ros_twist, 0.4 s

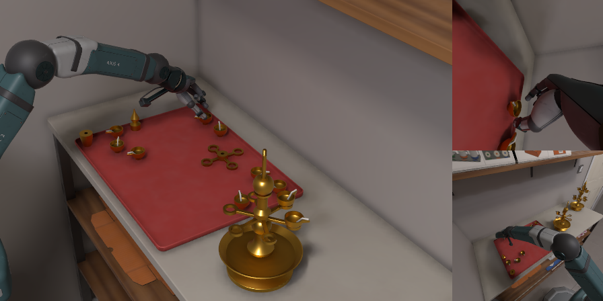R 773 188 48, 48 -35 -81, 59 81 0, 28, tips 15 17 125, 15 77 126, 6 43 74. Base. Camera -29 -1129 930, 46 70 -55, 83 -55 0

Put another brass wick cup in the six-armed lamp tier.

twist: {linear: {x: 0.001, y: 0.000, z: -0.036}, angular: {x: 0.00, y: 0.00, z: 0.00}}
gripper: {position: 0.028}
thumb: {thumb_x: 0.000, thumb_y: 0.000, thumb_z: 0.000}
index: {index_x: 0.000, index_y: 0.000, index_z: 0.000}
middle: {middle_x: 0.000, middle_y: 0.000, middle_z: 0.000}
cmd_vel: {linear: {x: 0.000, y: 0.000}, angular: {z: 0.000}}
